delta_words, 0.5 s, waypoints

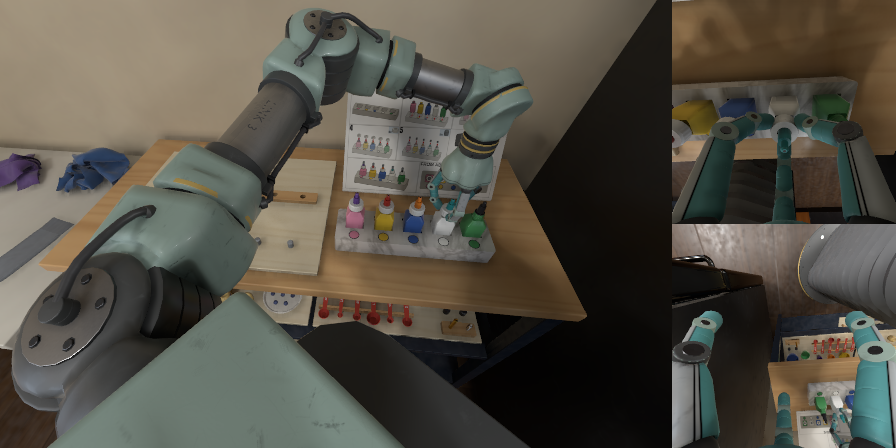R 394 281 -10, 0 100 0, -76 0 65, 142, tips 0 -82 147, 71 41 147, -71 41 147. L 248 432 424, 0 100 0, 93 0 36, 27, tips 0 22 146, 18 -11 146, -19 -11 146. Base. Head 41 49. Camera 1403, 0 75 66, 100 0 0

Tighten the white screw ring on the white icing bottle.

R tipaway 0 L right 0 cw 72 close 15t500488495i486509492m515508492 B500500500 E499500
